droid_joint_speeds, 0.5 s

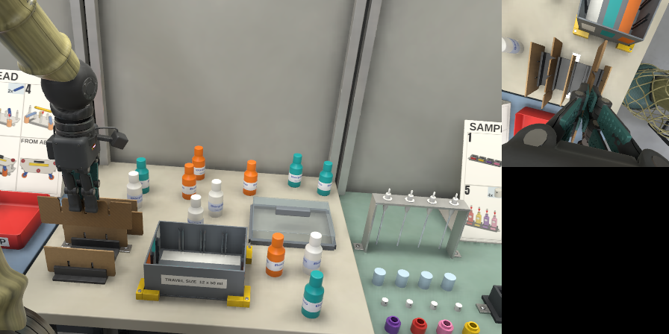R joints 149 -13 -20 123 36 -36 70, 605 -315 144, 0 0 -100, -93 38 -1, 2. Torso joints 592. Camera -192 -316 639, 81 -34 -47, -35 -93 7

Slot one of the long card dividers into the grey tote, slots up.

[0.13, 0.19, -0.30, 0.13, -0.15, 0.00, -0.27, 1.00, 0.001]
